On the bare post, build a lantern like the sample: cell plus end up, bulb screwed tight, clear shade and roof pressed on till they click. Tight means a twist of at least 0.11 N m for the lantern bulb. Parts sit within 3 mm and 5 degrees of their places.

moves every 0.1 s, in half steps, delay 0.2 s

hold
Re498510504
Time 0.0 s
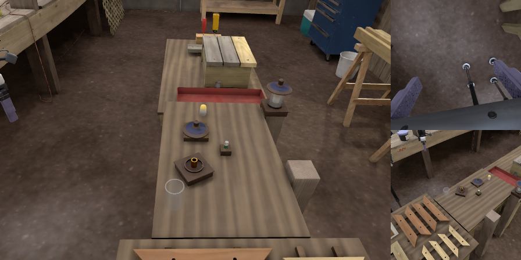C539 R367618407500600500590500457110e301577348

Re496526514
hold
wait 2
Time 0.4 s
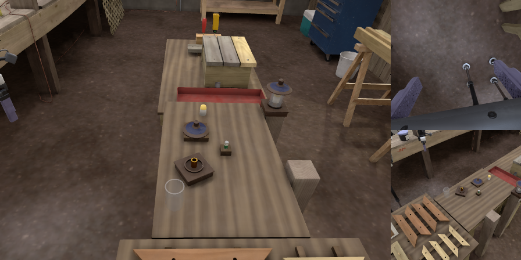C539 R367618407500600500590500457110e301579349

hold
B501501499
B503504496
B507507493
B510510489
B513513486
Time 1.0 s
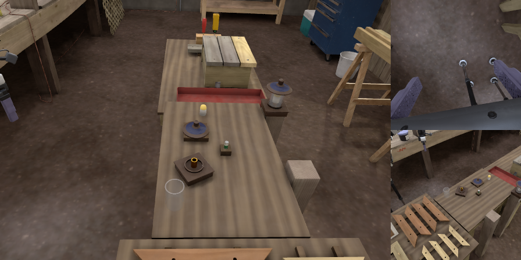C539 R367618407500600500590500457110e300580350

B516517482
B519520479
B522523476
B524525473
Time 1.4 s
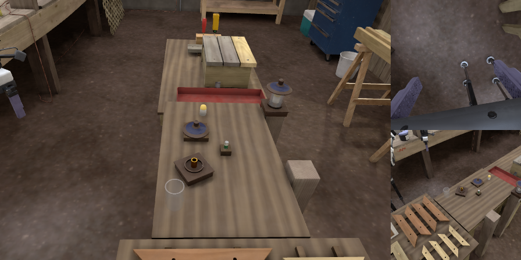C539 R371618413500600500589500453110e302580358

B527528470
B530530467
B533533464
B535535462
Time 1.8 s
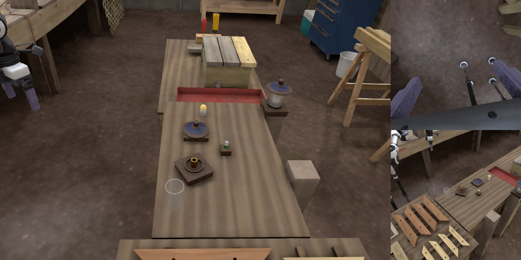C539 R378618423500600500585500447110e305580374

B537537460
B539539458
B541541456
B543542454
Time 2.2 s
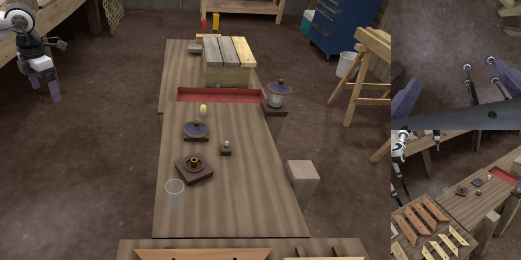C539 R390618437500600500579500439110e313580396

B544543452
B545544451
B546546450
B547547449
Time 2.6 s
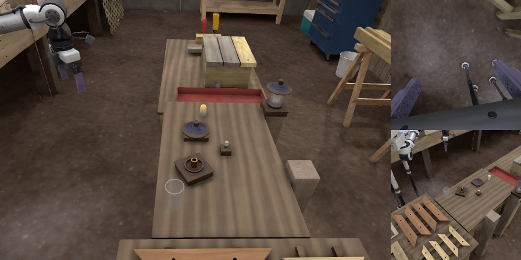C539 R406618453500600500570500429110e324580422

B548547448
B548547448
B548547448
B548547448
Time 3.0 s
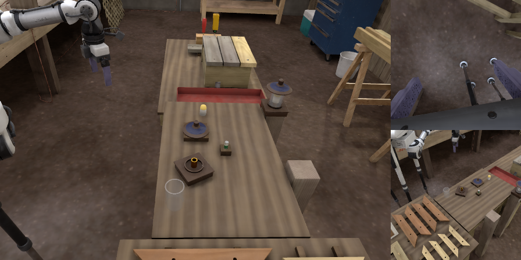C539 R426618467500600500560500420110e341580448

B548547449
B548546449
B547546450
B545545451
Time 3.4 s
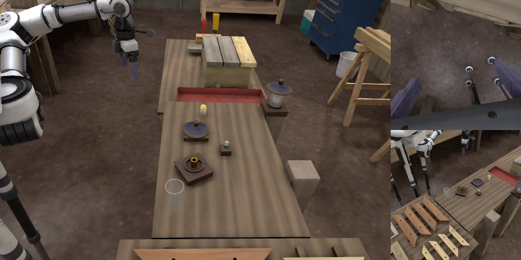C539 R449618479500600500547500412110e362580472

B544544453
B543542454
B541540455
B539539457
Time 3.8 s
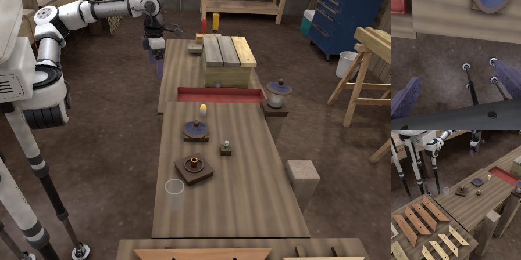C539 R472618487500600500535500406110e384580492

B537537459
B535535462
B533533464
B530531467
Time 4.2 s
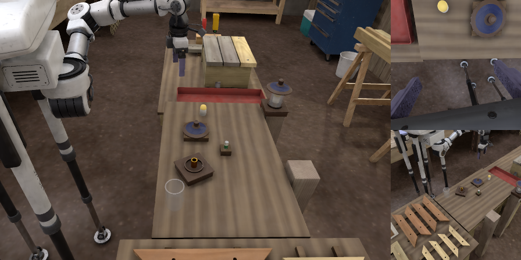C539 R493618491500600500523500403110e407580507

B528529470
B525526473
B522523475
B519519478
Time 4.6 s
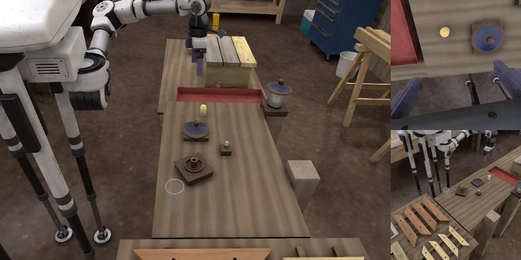C539 R509618493500600500514500401110e425580517

B516516482
B513514486
B510511489
B507508492
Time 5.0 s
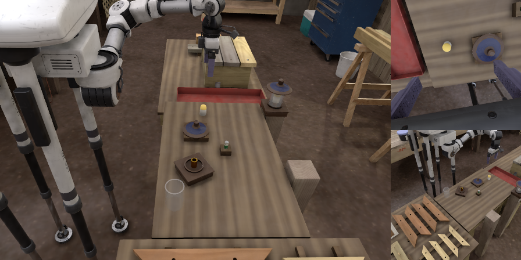C539 R520618493500600500508500400110e438580522

hold
hold
hold
hold
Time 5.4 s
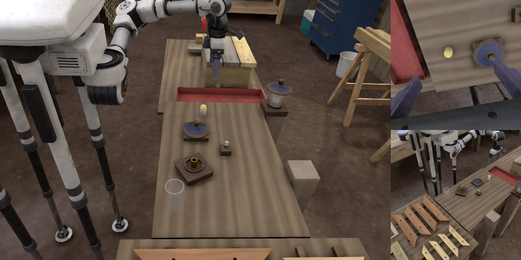C539 R525618493500600500505500400110e443580524

hold
R499506490500498500460
R495510475500496500460
R490522454500492500460
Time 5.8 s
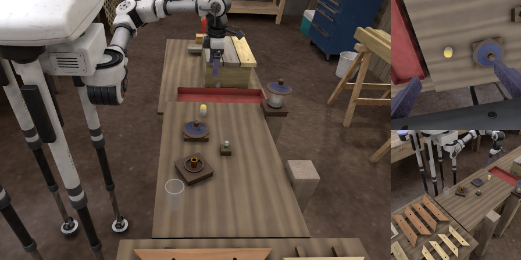C539 R524618493500600500506500400110e442580524

R486530434500488500460e507494496
R483540415500486500460e515488493
R481542403500484500469e523486491
R481546401500484500500e540508498
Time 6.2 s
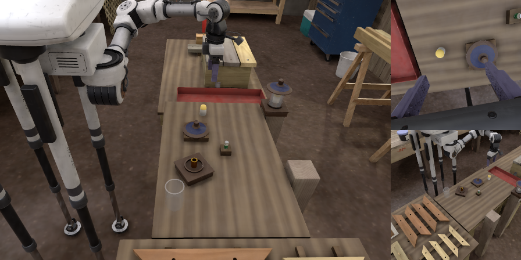C539 R523622485500600500511500401079e443580524

R481546401500482500500e552520500
R480546399497482500500
R480546399497482500500e565516490
R480546399498484501500e578524487
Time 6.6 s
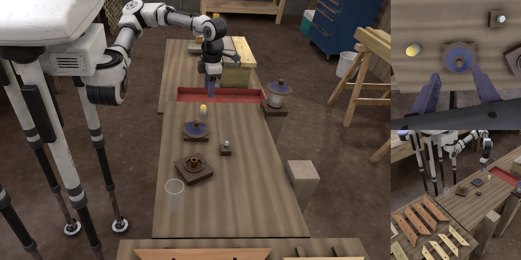C539 R519631465500600501522501402048e451580523

R480546399500484500500
R480546399500482500500
R479546400499482498500e587506460
R480546399497482500500e596522456
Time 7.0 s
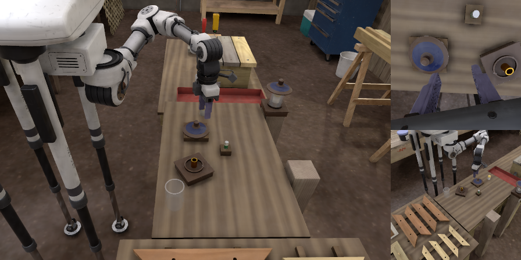C539 R515641445500600500534500406048e465583520

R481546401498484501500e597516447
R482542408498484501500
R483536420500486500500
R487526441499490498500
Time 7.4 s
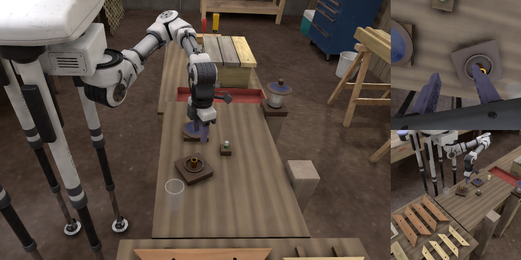C539 R512650425500600500545500411048e484584510

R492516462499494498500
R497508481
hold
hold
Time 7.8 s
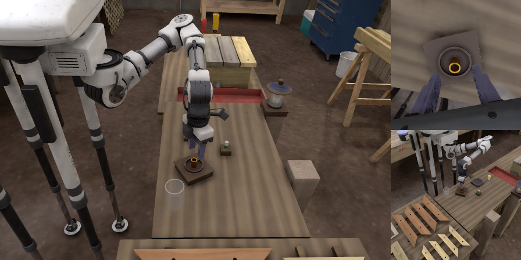C539 R509656412500600500552500414048e496584500

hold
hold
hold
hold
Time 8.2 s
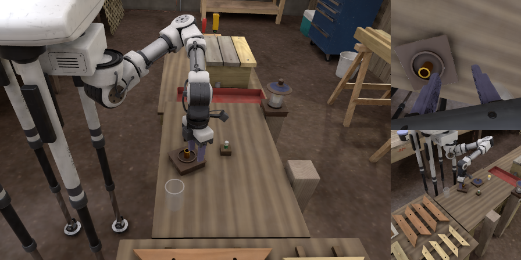C539 R509656412500600500552500414048e496584500

R500492500
R500480500
R500464500e497502505
R498454501e501516507
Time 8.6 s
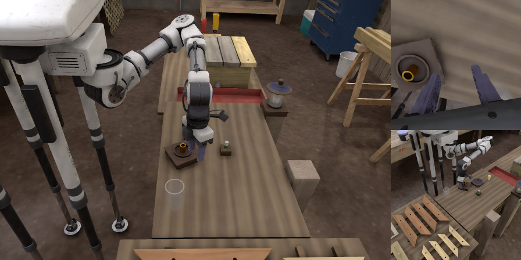C539 R509656412500600500552500414048e496584500

R500460500e502514506
R501472502
R500486500
hold
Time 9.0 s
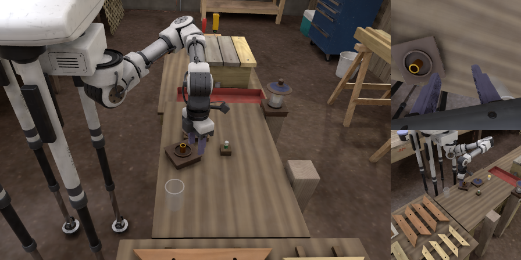C539 R509648412500600500552500414048e496585501

R500500500
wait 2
B500498500
B499493500
B499485500
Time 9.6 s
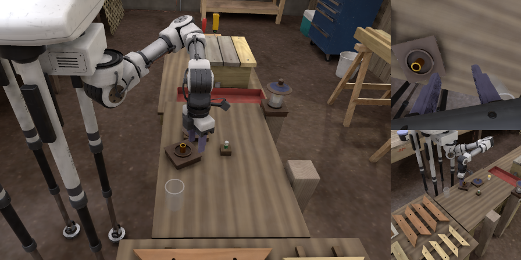C539 R509646412500600500552500414048e496585501

B498477500
B498470500
B497464500
B497460500
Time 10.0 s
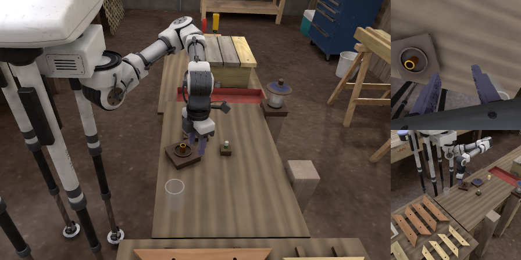C539 R509646407500600500552500414048e496585496

B497458500
B497458500
B497459500
B497462500
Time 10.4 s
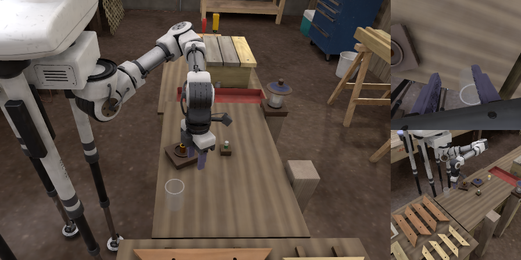C539 R508646391500600500552500414048e495585480

B497466500
B498472500
B498479500
B499487500
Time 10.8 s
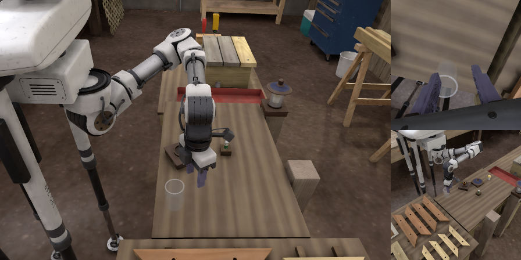C539 R508646376500600500552500414048e495585465

hold
hold
hold
hold
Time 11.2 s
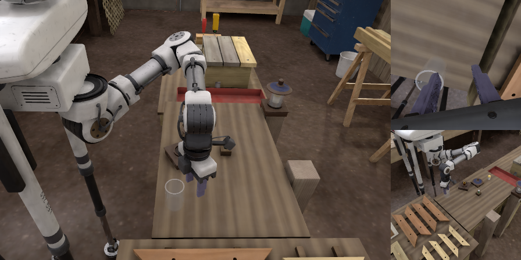C539 R508646369500600500552500414048e495585459

hold
R500502513
R500504531
R498508562
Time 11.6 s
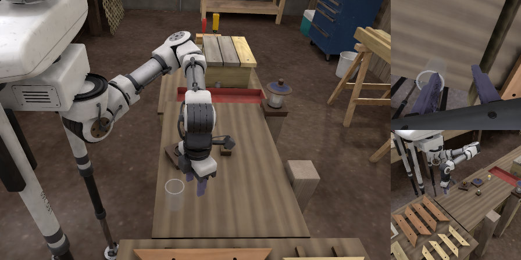C539 R508646370500600500552500414048e495585459

R497512586
R497514608e401532581
R496516616e387532577
R495516622
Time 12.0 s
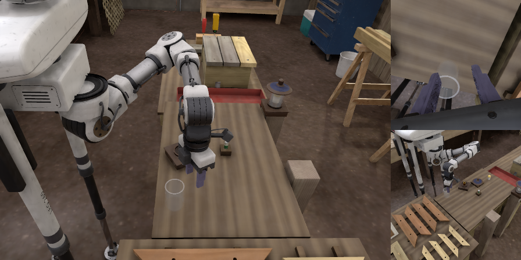C539 R508647380500600500552500414048e486589468

R495518622
R489516620
R479516617e369534534
R468516608503498500500e369524524
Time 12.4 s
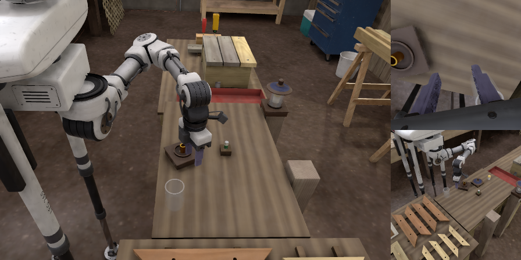C539 R506651404500600499552499414048e461597483

R464514596
R469510568
R478506542
R490504519
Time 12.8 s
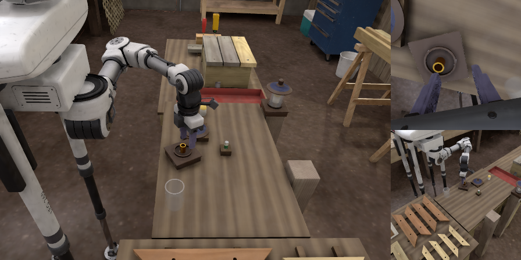C539 R501654425500600500552500415048e436603488

hold
hold
R500500500
hold
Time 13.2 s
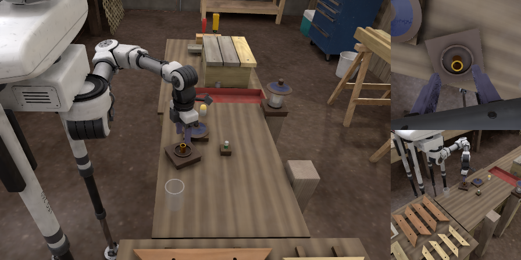C539 R498655431500600500552500415048e428605488

R500506500
R500516497500502500500
R499534496
R499552496
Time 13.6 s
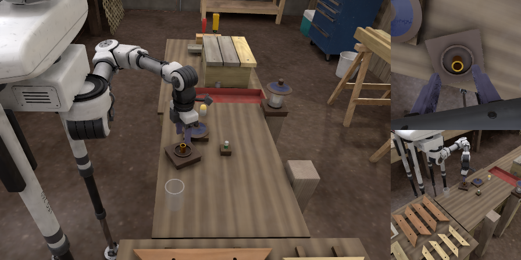C539 R498655431500600500552500415048e428605488

R500556497
R502546499
R500528500500502500460
R500514500500502500460
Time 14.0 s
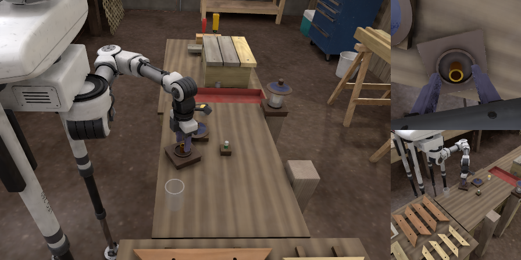C539 R498665430500600500552500414048e428610488

R500506500500500500460
hold
R500500500500500500460
R500500500500500500471
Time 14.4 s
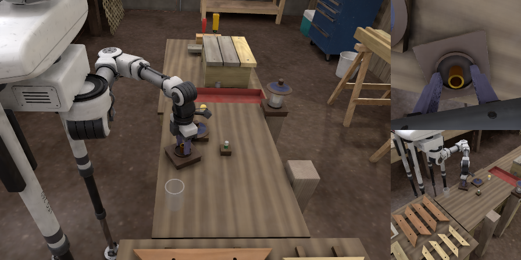C539 R498668430500600500551500414036e429612488

hold
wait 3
R500486500
R500470500
R506442500e507466499
